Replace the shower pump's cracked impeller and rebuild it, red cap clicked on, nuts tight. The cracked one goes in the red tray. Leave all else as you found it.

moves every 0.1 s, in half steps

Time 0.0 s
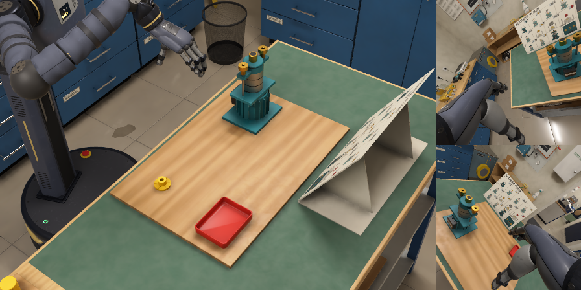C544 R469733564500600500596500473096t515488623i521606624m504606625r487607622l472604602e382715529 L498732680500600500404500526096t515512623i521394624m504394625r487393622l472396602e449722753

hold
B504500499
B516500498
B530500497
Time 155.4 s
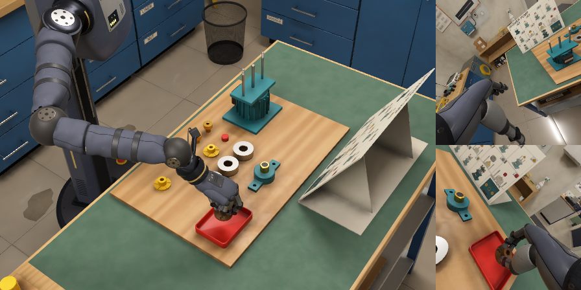C544 R494793492500600500598500479015t515531624i524559625m506562625r490543556l478542551e393736511 L503732700500600500411500545096t515512623i521394624m504394625r487393622l472396602e450721776

Ri499496499m500494498
hold
R499502503
R498520505
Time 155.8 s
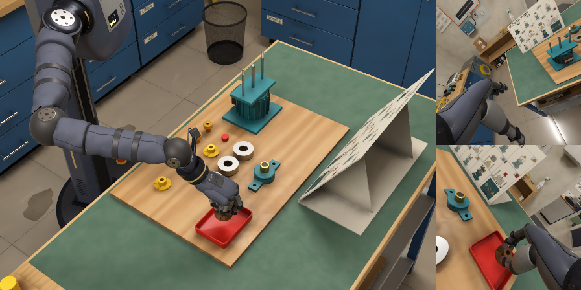C544 R494794493500600500598500479015t515531624i524559625m506563625r490543556l478542551e393736511 L503732700500600500411500545096t515512623i521394624m504394625r487393622l472396602e450721776

R496540506
R497546504
R498540501
R500530500
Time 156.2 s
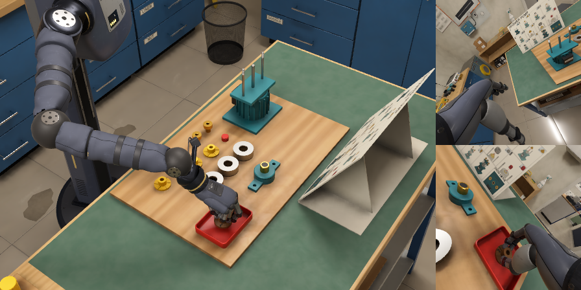C544 R494803493500600500598500479015t515531624i524559625m506563625r490543556l478542551e393739511 L503732700500600500411500545096t515512623i521394624m504394625r487393622l472396602e450721776

R500520500
hold
hold
Rt500508498i499496499m500496498
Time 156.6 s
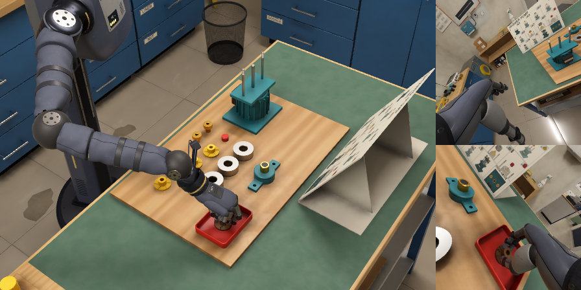C544 R494805493500600500598500479015t515531624i524559625m506563625r490543556l478542551e393740511 L503732700500600500411500545096t515512623i521394624m504394625r487393622l472396602e450721776

R500498500t500503499i500499499m500498499
R500494500t500499500i500501500m500501500
R500486500t500498500i500502500m500502500
R500470500500508500500t500497500i500503500m500503500
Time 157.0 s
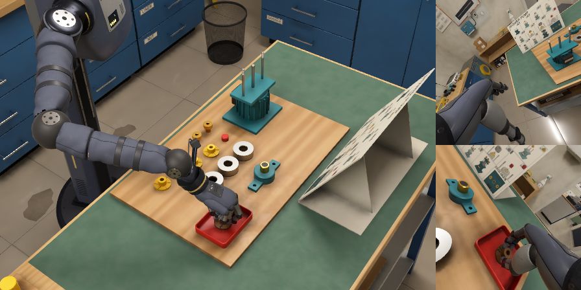C544 R494803493500600500598500479019t515529624i524561625m506565625r490543556l478542551e393739511 L503732700500600500411500545096t515512623i521394624m504394625r487393622l472396602e450721776

R497456504500516500500t500496500i500504500m500504500
R486450512500524500500t500495500i500509500m500505500r500498504l501498503
R473452523500530500500l500499503
R457466538500534500500r500498507l500499504
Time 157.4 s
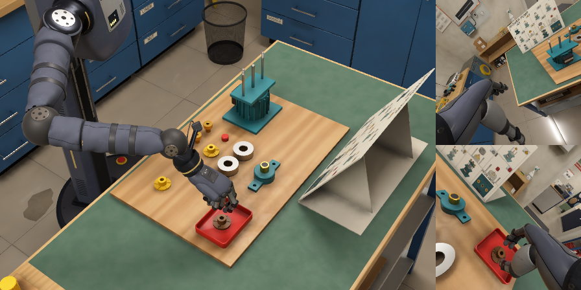C544 R490793497500600500592500460031t515524624i524570625m507570625r490541559l478541554e389735510 L503732700500600500411500545096t515512623i521394624m504394625r487393622l472396602e450721776

R443484552500534500500r500499504l500499502
R435494558500534500500r500500504l501498504
R433496561503534501500r500500502l501499504
R429496563503536501500r500500502l501499503
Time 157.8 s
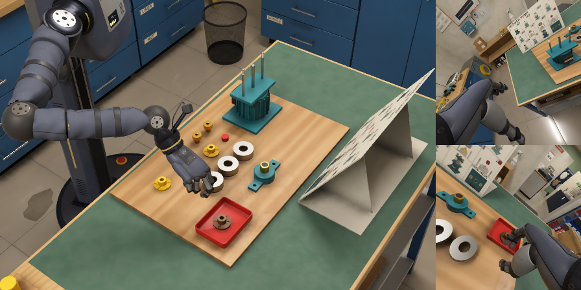C544 R475791510501600500578499438032t515524624i524570625m507570625r490541564l479539558e378731510 L503732700500600500411500545096t515512623i521394624m504394625r487393622l472396602e450721776

R429496563501536502500r500500502l500500502
R429498563501536502500
R431498562501536502500r500499501
R437498557502532504500
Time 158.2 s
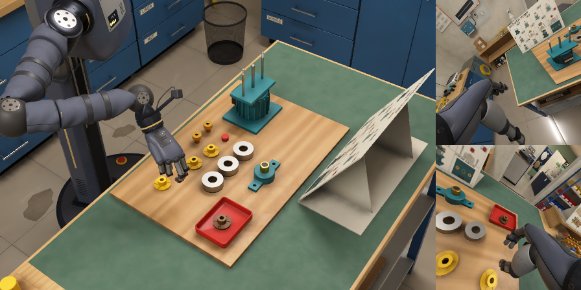C544 R460790523501600499558499419032t515523624i524570625m507570625r490540566l479539560e372729511 L503732700500600500411500545096t515512623i521394624m504394625r487393622l472396602e450721776

R446502548502528504500
R461516533501520502500
R475530522501512502500
R489526510
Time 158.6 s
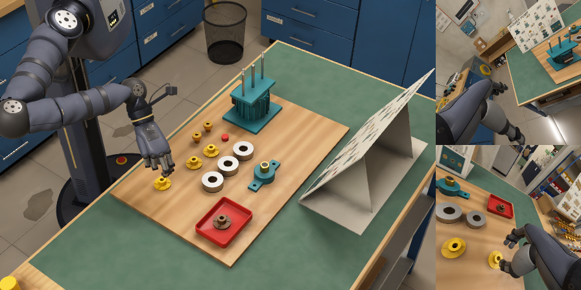C544 R453793530501600499547499412032t515523624i524570625m507570625r490540566l479539560e372730511 L503732700500600500411500545096t515512623i521394624m504394625r487393622l472396602e450721776

R497514504
hold
R500502500
hold
hold
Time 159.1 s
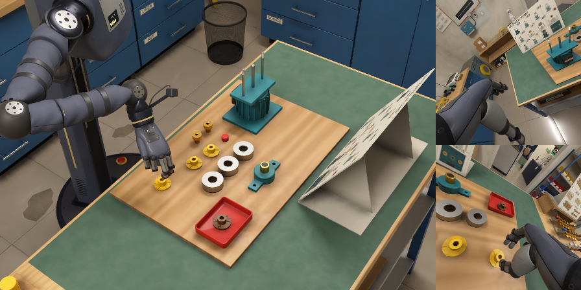C544 R453794530500600500547500412032t515523624i524570625m507570625r490540566l479539560e373730511 L503732700500600500411500545096t515512623i521394624m504394625r487393622l472396602e450721776

R494530496
R488558495t500504500i500496500m500496500
R492554497i500495500
R497534499t500504500i500495500m500495500
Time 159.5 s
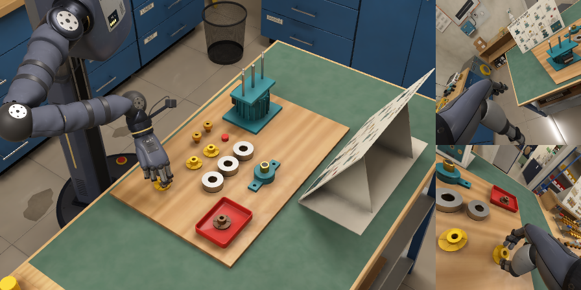C544 R451804529500600500547500412025t515527624i524566625m506566625r490540566l479539560e373732511 L503732700500600500411500545096t515512623i521394624m504394625r487393622l472396602e450721776

R500518500t500504500i500495500m500495500
R501508502i500495500m500495500
Rt500504500i500495500m500495500
Rt500499500m499500500
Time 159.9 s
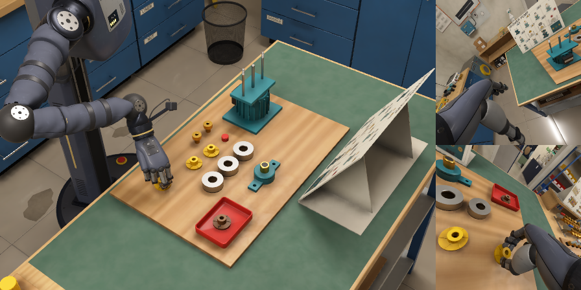C544 R451806529500600500547500412018t515529625i524562626m506562626r490540566l479539560e373733511 L503732700500600500411500545096t515512623i521394624m504394625r487393622l472396602e450721776

Rt500506499i499498499m500498499r500500499l500500499
Rt501513496i499495498m500495497r500500497l500500497
Rt501511497i499497498m500496498l501500497
R500498500i499495498m500496498r500500497
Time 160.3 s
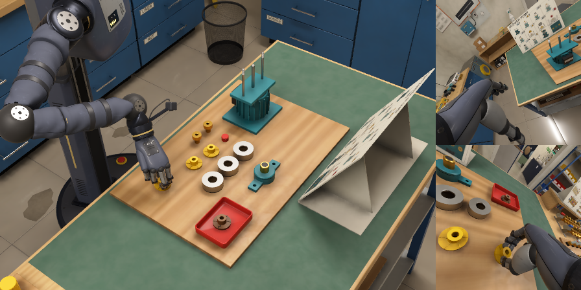C544 R451806529500600500547500412016t515531624i524562625m506562625r491540563l479539557e373733511 L503732700500600500411500545096t515512623i521394624m504394625r487393622l472396602e450721776

R500490500t501510497m500495498r500500497l501501497
R499470498500496500500
R500448500500490500500r500500497l500500498
R506428508500484500500r500500497l500500498
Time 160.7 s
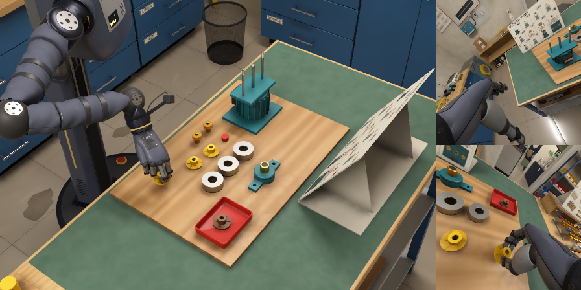C544 R451798529500600500552500414016t515531624i524562625m506562625r491540560l479540554e371730511 L503732700500600500411500545096t515512623i521394624m504394625r487393622l472396602e450721776

R516418519500482500500
R532422535500480500500
R547434552501478502500t501511497i499494498r499501498l500501498e552510491
R559440562501478502500t501512497i499493498m499494498
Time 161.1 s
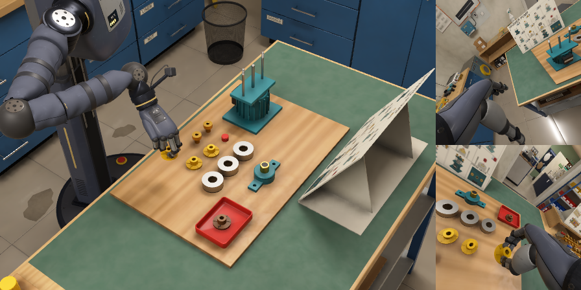C544 R459781538500600500565500424016t515531624i524562625m506562625r490540557l479540552e375729510 L503732700500600500411500545096t515512623i521394624m504394625r487393622l472396602e450721776

R563438566500478500500t501513496
R562440569500478500500m500493497r500502499l500501499
R561438567500480500500
R561438567500480500500i498493498
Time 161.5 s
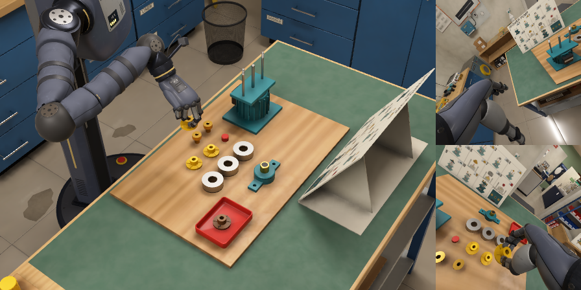C544 R473768553500600500576500435015t515531624i524561625m506561625r490542556l478542551e397733511 L503732700500600500411500545096t515512623i521394624m504394625r487393622l472396602e450721776

R562438569500478500500
R562438569500478500500e599486526
R562440569502478499500e593478533
R562444569502478499500t501514496i499492498r500501500e586476537
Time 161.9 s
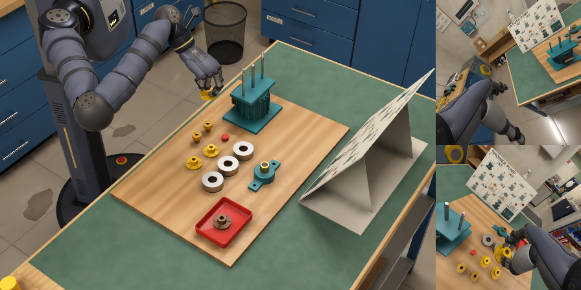C544 R487754569499600500586501449015t515531624i524562625m506561625r490542556l478542551e419731517 L503732700500600500411500545096t515512623i521394624m504394625r487393622l472396602e450721776

R564448573500478500500t501515496e584464542
R568460575499478498500m499492497e576458542
R571470578501476497500t501515495e572470549
R572480580502476499500e570482558
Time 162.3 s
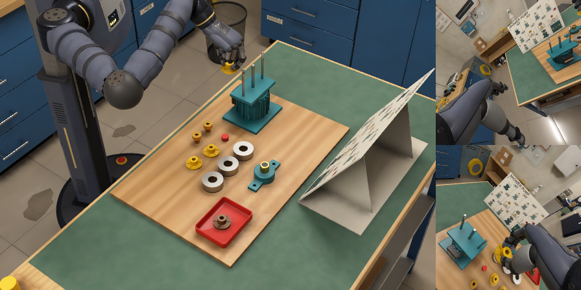C544 R502746585499600500593500464015t515532624i524561625m506561625r490543556l478542551e436723527 L503732700500600500411500545096t515512623i521394624m504394625r487393622l472396602e450721776

R571492578500478500500e567492560
R566498572501482497500e556494557
R556504561501484497500
R539520541501488497500
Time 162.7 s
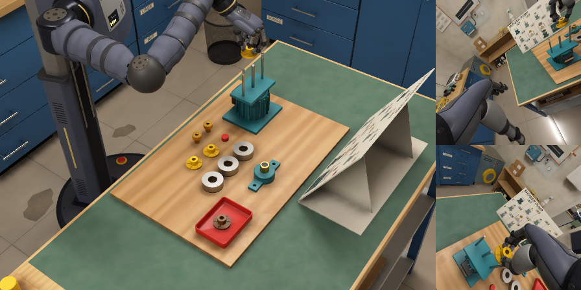C544 R516746600499600500597500478015t515532624i524561625m506561625r490543556l478542551e449721539 L503732701500600500411500545096t515512623i521394624m504394625r487393622l472396602e450721776

R521536523502494499500
R509530509
R503516501
hold
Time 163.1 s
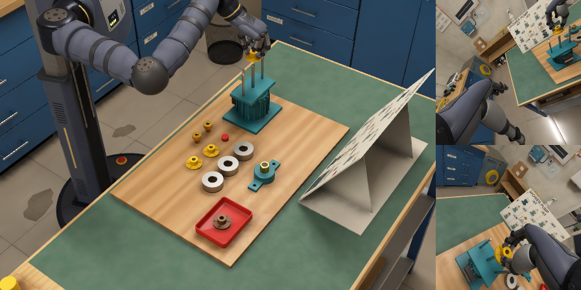C544 R518752602499600500598501479015t515532624i524561625m506561625r490543556l478542551e451724542 L503732700500600500411500545096t515512623i521394624m504394625r487393622l472396602e450721776

R499502498499500498500
R500498500
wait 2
R499500498
hold
R499500498
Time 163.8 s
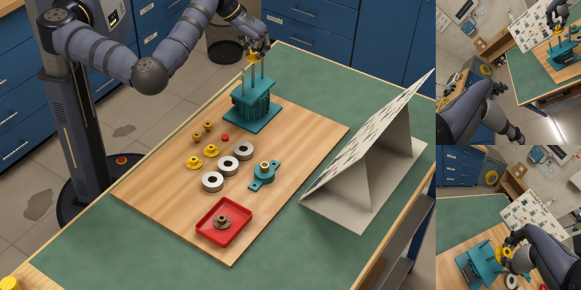C544 R518752602500600500598500479015t515532624i524561625m506561625r490543556l478542551e451725541 L503732700500600500411500545096t515512623i521394624m504394625r487393622l472396602e450721776

hold
hold
R498516501
R498530501
R497530499
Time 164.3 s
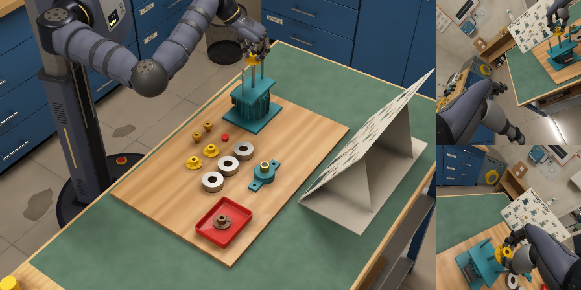C544 R517755602500600500598500479015t515532624i524561625m506561625r490543556l478542551e451727541 L503732700500600500411500545096t515512623i521394624m504394625r487393622l472396602e450721776

R499520498
R500516500
R500512500
R500508500
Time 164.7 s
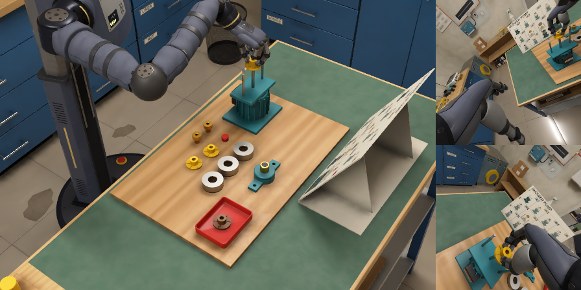C544 R517759602500600500598500479015t515532624i524561625m506561625r490543556l478542551e450729541 L503732700500600500411500545096t515512623i521394624m504394625r487393622l472396602e450721776

hold
hold
hold
hold
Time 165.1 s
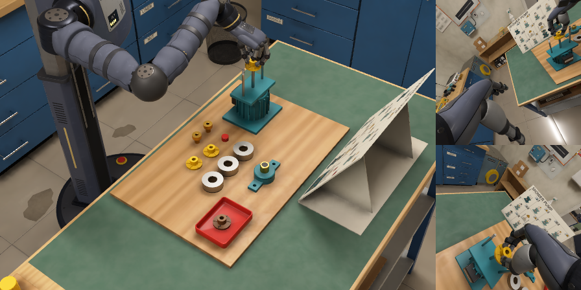C544 R517759602500600500598500479015t515532624i524561625m506561625r490543556l478542551e450729541 L503732700500600500411500545096t515512623i521394624m504394625r487393622l472396602e450721776

hold
R498498501
hold
hold
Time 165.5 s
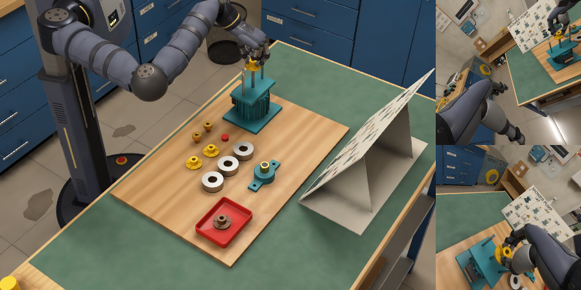C544 R517759602500600500598500479015t515532624i524561625m506561625r490543556l478542551e450729541 L503732700500600500411500545096t515512623i521394624m504394625r487393622l472396602e450721776

R500500500
hold
R500504500t500514496i498491497m500493497
R500522500
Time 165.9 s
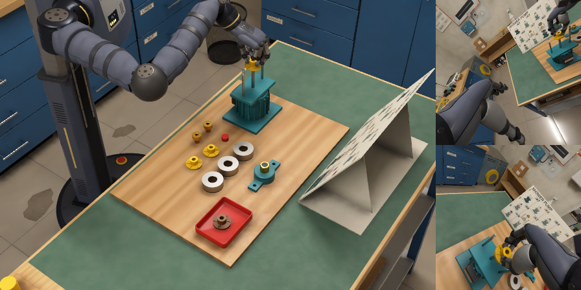C544 R517759602500600500598500479015t515532624i524561625m506561625r490543556l478542551e450729541 L503732700500600500411500545096t515512623i521394624m504394625r487393622l472396602e450721776

R500544500
R500556500
R500558500e494524496
R498552501
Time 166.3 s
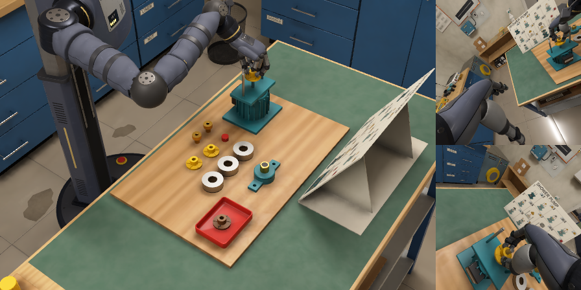C544 R518770602500600500598500479015t514531624i524561625m506561625r490543556l478542551e449735540 L503732700500600500411500545096t515512623i521394624m504394625r487393622l472396602e450721776

R498544501
R500532500
R499522498
R499510498
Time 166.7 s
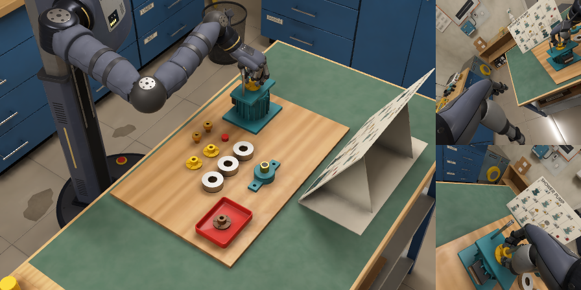C544 R518778602500600500598500479015t514531624i524561625m506561625r490543556l478542551e448738540 L503732700500600500411500545096t515512623i521394624m504394625r487393622l472396602e450721776

hold
hold
Rt501508498i499496499m500497499
R500496500t500499500i500499500m500499500
R500492500t500499500i500502500m500502500
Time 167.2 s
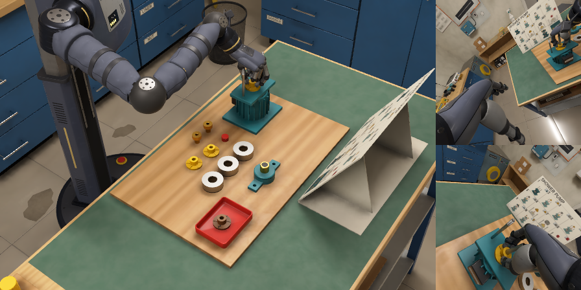C544 R518778602500600500598500479016t514530624i524561625m506562625r490543556l478542551e448739540 L503732700500600500411500545096t515512623i521394624m504394625r487393622l472396602e450721776

R500484500t500498500i500503500m500503500
R498466501t500497500i500504500m500504500
R498448501t500494500i500507500m500507500r500499502l500499501
R500426500r500498504l500498505
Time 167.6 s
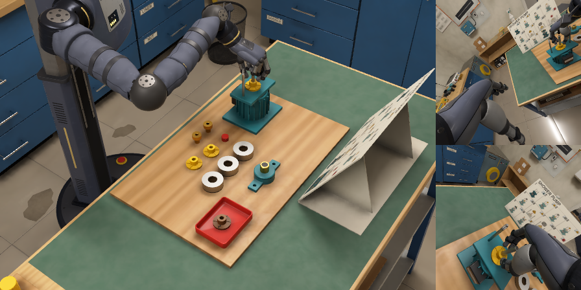C544 R517771602500600500598500479025t514526624i524566625m506567625r490543556l478541551e449735540 L503732700500600500411500545096t515512623i521394624m504394625r487393622l472396602e450721776

R499412498r500499503l500499504e507450501
R497414495t501499500m501501500r500499506l501498504e503450496
R492426484t501497500i500504500m501504500l501499504e495462491
R484452461t501488500i500512500m500512500r500499505l501499504e480478474 Le500504500
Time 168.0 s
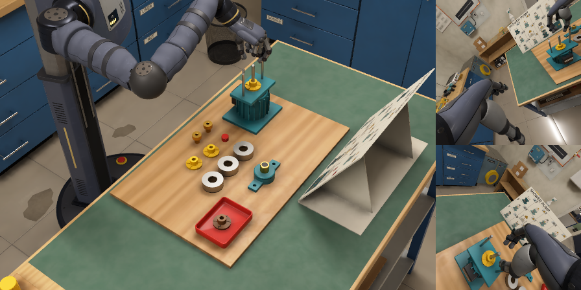C544 R517753601500600500598500479033t515523624i524571625m506571625r490541563l479539557e449726540 L503732701500600500411500545096t515512623i521394624m504394625r487393622l472396602e450720776

R475476439t500482500i500518500m500518500r500500502
R467494418r500500502
R462500407
R459512402
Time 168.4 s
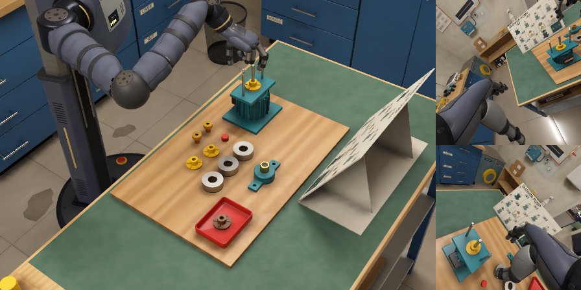C544 R510750584500600500598499479068t515506624i524588625m506588625r490540566l479539559e438726528 L503732700500600500411500545096t515512623i521394624m504394625r487393622l472396602e450721776

R458522405
R461536410e414514450
R465550414e413516457
R467560418e415520465
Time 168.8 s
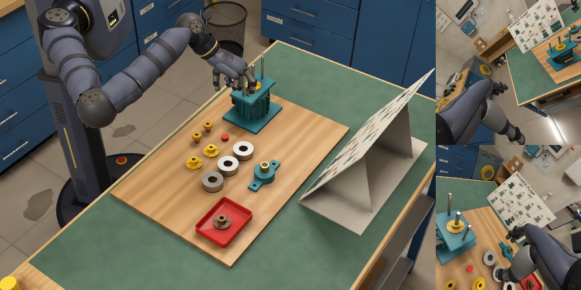C544 R502758564500600500598500479069t515505624i524589625m506589625r490540566l479539559e419730517 L503732700500600500411500545096t515512623i521394624m504394625r487393622l472396602e450720776

R467566422e416518471
R468568424
R469568426
R469570426
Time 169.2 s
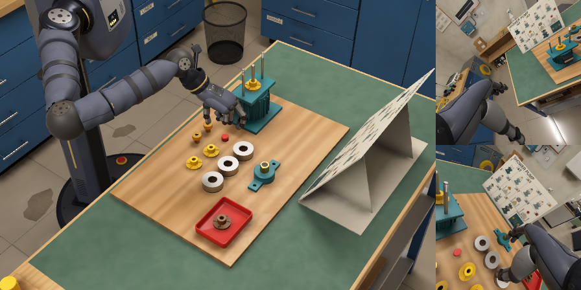C544 R494773547500600500598500479069t515505624i524589625m506589625r490540566l479539559e401733511 L503732700500600500411500545096t515512623i521394624m504394625r487393622l472396602e450721776

R469568426
R469566431
R472562436
R481558454
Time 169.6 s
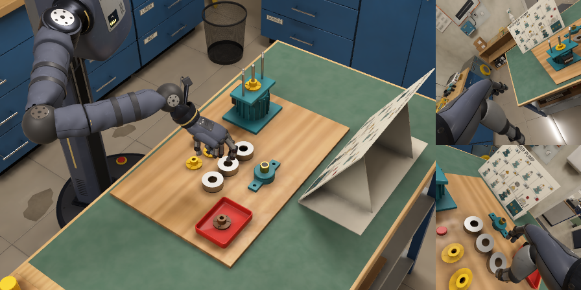C544 R488787532500600500598500479069t515505624i524589625m506589625r490540566l479539559e388734510 L503732700500600500411500545096t515512623i521394624m504394625r487393622l472396602e450721776

R489552474
R495534491
R498516496
hold
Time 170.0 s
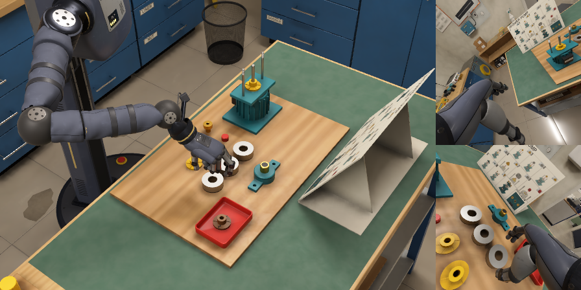C544 R486795528500600500598500479069t515505624i524589625m506589625r490540566l479539559e386735510 L503732700500600500411500545096t515512623i521394624m504394625r487393622l472396602e450721776

R500500500
hold
hold
R500530500
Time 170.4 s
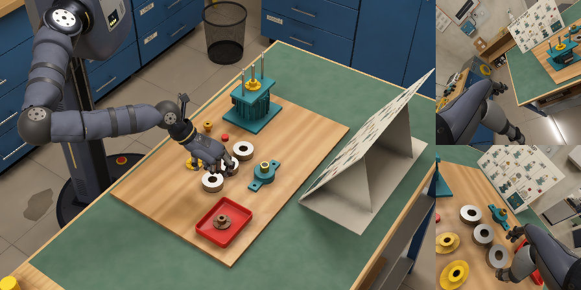C544 R487796528500600500598500479069t515505624i524589625m506589625r490540566l479539559e386735510 L503732700500600500411500545096t515512623i521394624m504394625r487393622l472396602e450721776

R500558500t500506500i500496500m500496500
R501554502t500507500i500495500m500495500
R500534500i500495500m500495500
R498518501t500505500i500495500m500495500
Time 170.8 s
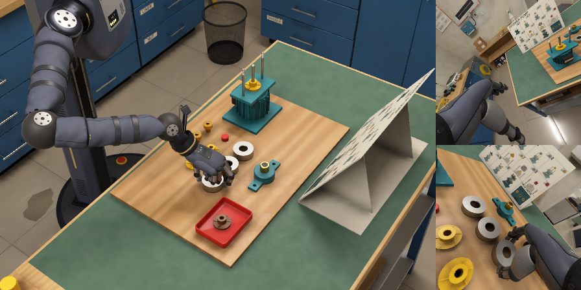C544 R486806528500600500598500479058t515511624i524583625m506584625r490540566l479539559e387739511 L503732700500600500411500545096t515512623i521394624m504394625r487393622l472396602e450721776

R498508501t500504500i500495500m500495500
R500504500t500499500i499500500m500499500
Rt501506500i499498500m500498500r500500499
Rt501513499i499495500m500495499r500500497l500501498
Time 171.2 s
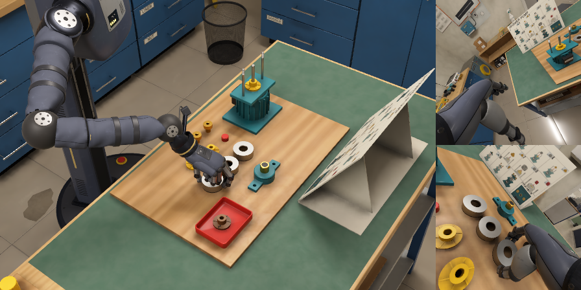C544 R486807529500600500598500479055t515512624i523582625m506582625r490540565l479539559e387739511 L503732700500600500411500545096t515512623i521394624m504394625r487393622l472396602e450721776

Rt501519498i500491499m500492499l501500497
Rr500500497l501500497
R500496500t501518498i500490499m500491499r500500497l501500497
R500490500
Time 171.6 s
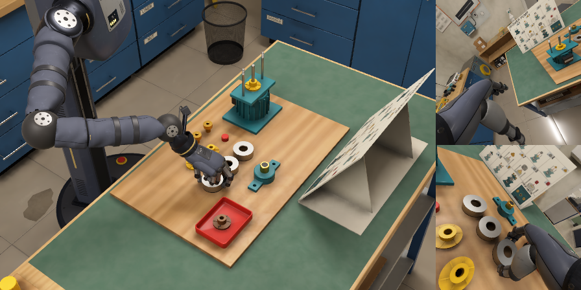C544 R486807529500600500598500479053t515513624i524581625m506581625r491540561l479539555e387739511 L503732700500600500411500545096t515512623i521394624m504394625r487393622l472396602e450721776

R500472500m500491498r499500497l500500498
R501450502i499491499l500500498
R502426508r500501497
R507410519e504472495
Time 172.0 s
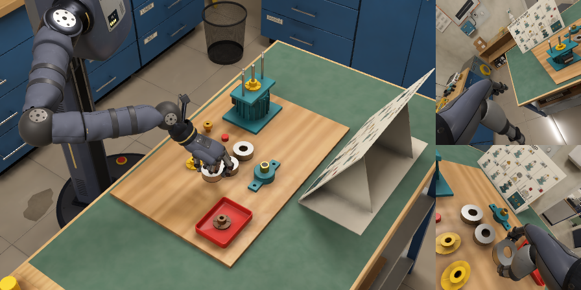C544 R487794530500600500598500479053t515513624i524581625m507581625r490541558l479539553e386736510 L503732700500600500411500545096t515512623i521394624m504394625r487393622l472396602e450721776

R517412538r500501498l500501499
R525420557
R528426569
R532426571r500501499l500501499
